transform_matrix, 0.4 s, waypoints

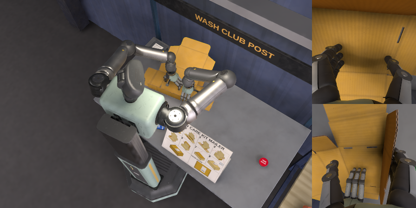R 464 -113 72, 17 7 -98, -98 1 -17, 126, tips 0 -76 145, 23 73 146, 0 72 148, -23 71 148. L 503 38 19, 0 -1 -100, -1 100 -1, 105, tips 0 62 145, 23 -60 147, 0 -61 147, -23 -60 146. Base. Camera -398 -545 1864, 34 30 -89, 48 -87 -11
right matrix: -0.001 -0.985 0.175 0.464 -0.997 0.013 0.070 -0.113 -0.071 -0.174 -0.982 0.072; gripper: 0.126; thumb: 0.000 -0.076 0.145; index: 0.023 0.073 0.146; middle: 0.000 0.072 0.148; ring: -0.023 0.071 0.148
left matrix: -1.000 -0.007 -0.003 0.503 -0.007 1.000 -0.006 0.038 0.003 -0.006 -1.000 0.019; gripper: 0.105; thumb: 0.000 0.062 0.145; index: 0.023 -0.060 0.147; middle: 0.000 -0.061 0.147; ring: -0.023 -0.060 0.146
base: 0.000 0.000 0.000

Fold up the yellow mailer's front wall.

right matrix: -0.080 -0.991 0.109 0.433 -0.959 0.106 0.261 -0.184 -0.270 -0.083 -0.959 0.056; index: 0.023 0.074 0.146; middle: 0.000 0.073 0.147; ring: -0.023 0.073 0.147
left matrix: -1.000 0.001 -0.005 0.502 0.001 1.000 -0.008 0.038 0.005 -0.008 -1.000 0.006; gripper: 0.090; thumb: 0.000 0.056 0.146; index: 0.023 -0.059 0.147; middle: 0.000 -0.060 0.147; ring: -0.023 -0.059 0.147
